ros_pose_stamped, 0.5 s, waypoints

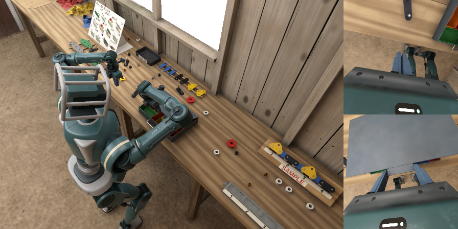R 406 4 173, 28 0 -96, 1 -100 0, 70. L 349 318 178, 0 1 -100, 0 -100 -1, 3. Base. Camera -172 -774 1274, 43 47 -77, 74 -67 1
right_pose: {position: {x: 0.4065, y: 0.0044, z: 0.1734}, orientation: {x: -0.990, y: -0.005, z: -0.141, w: 0.001}}
right_gripper: {position: 0.0699}
left_pose: {position: {x: 0.3493, y: 0.3178, z: 0.1779}, orientation: {x: -1.000, y: 0.002, z: 0.000, w: 0.003}}
left_gripper: {position: 0.0029}
base: {forward: 0.0000, left: 0.0000, turn_left: 0.000}

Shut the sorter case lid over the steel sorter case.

right_pose: {position: {x: 0.3808, y: 0.0047, z: 0.0852}, orientation: {x: -0.997, y: -0.006, z: -0.071, w: -0.005}}
right_gripper: {position: 0.0553}
left_pose: {position: {x: 0.3499, y: 0.3177, z: 0.1778}, orientation: {x: -1.000, y: 0.003, z: 0.000, w: 0.003}}
left_gripper: {position: 0.0065}
base: {forward: 0.0002, left: -0.0001, turn_left: 0.000}
